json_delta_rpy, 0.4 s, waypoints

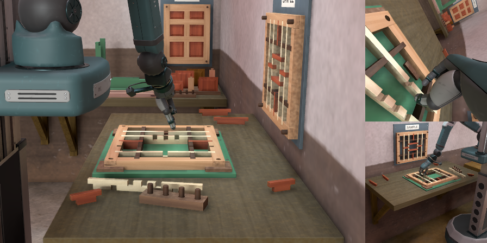R 281 509 63, 31 2 -95, 3 100 3, 12, tips 15 28 124, 15 66 125, 6 44 70. Base. Camera 312 -989 413, 0 97 -22, 100 0 1

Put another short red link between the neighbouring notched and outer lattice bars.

{"arm": {"position": {"x": 133.5, "y": -91.1, "z": 16.8}, "rotation": {"roll": 0.1, "pitch": 0.1, "yaw": -16.6}, "grip": 0.13, "thumb": {"thumb_x": 0.0, "thumb_y": -0.8, "thumb_z": 0.1}, "index": {"index_x": -0.5, "index_y": 0.3, "index_z": 0.0}, "middle": {"middle_x": 0.0, "middle_y": 0.1, "middle_z": 4.1}}, "base": {"forward": 0.1, "left": 0.0, "turn_left": 0.0}}
